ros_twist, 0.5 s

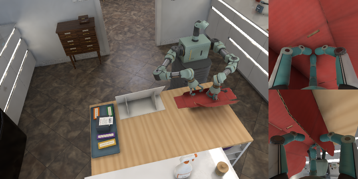R 506 -171 62, 21 38 -90, -50 83 24, 47, tips 0 -33 134, 26 13 133, -28 17 134. L 563 -34 2, 1 0 -100, 100 -6 1, 11, tips 0 14 133, 11 -7 133, -11 -7 133. Base. Camera 1558 -893 1370, -69 9 -72, 21 97 -8

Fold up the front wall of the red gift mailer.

right_twist: {linear: {x: -0.075, y: -0.071, z: -0.012}, angular: {x: -0.22, y: -0.20, z: 0.15}}
right_gripper: {position: 0.049}
right_thumb: {thumb_x: 0.000, thumb_y: 0.000, thumb_z: 0.000}
right_index: {index_x: 0.006, index_y: 0.007, index_z: 0.003}
right_middle: {middle_x: 0.000, middle_y: 0.000, middle_z: 0.000}
left_twist: {linear: {x: 0.000, y: 0.000, z: 0.000}, angular: {x: 0.00, y: 0.00, z: 0.00}}
left_gripper: {position: 0.030}
left_thumb: {thumb_x: 0.000, thumb_y: -0.002, thumb_z: 0.000}
left_index: {index_x: 0.000, index_y: 0.000, index_z: 0.002}
left_middle: {middle_x: 0.000, middle_y: 0.000, middle_z: 0.000}
cmd_vel: {linear: {x: 0.000, y: 0.000}, angular: {z: 0.000}}
